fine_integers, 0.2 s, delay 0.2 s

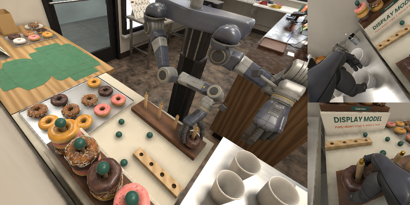R 378 316 61, 31 39 -87, 79 -62 0, 73, tips 16 3 124, 24 90 125, 6 91 125, -10 42 58, -22 42 52. L 375 485 258, 0 0 -100, -100 0 0, 39, tips 15 -20 125, 24 -74 125, 6 -74 125, -10 -40 66, -21 -39 59. Base. Camera 868 415 689, -60 -42 -68, -64 76 9
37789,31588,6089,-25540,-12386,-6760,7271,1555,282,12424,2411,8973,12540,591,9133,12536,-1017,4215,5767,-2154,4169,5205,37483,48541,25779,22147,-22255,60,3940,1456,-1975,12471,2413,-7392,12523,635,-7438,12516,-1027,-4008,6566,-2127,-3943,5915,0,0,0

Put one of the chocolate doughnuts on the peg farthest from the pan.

37740,31568,4962,-25510,-12383,-6772,5800,1636,979,12454,2436,8466,12590,592,8936,12533,-1029,4241,5764,-2115,4170,5191,37489,48539,25776,22151,-22260,50,3949,1471,-1993,12471,2411,-7397,12521,633,-7444,12512,-1032,-4010,6566,-2172,-3944,5853,-4,1,-1
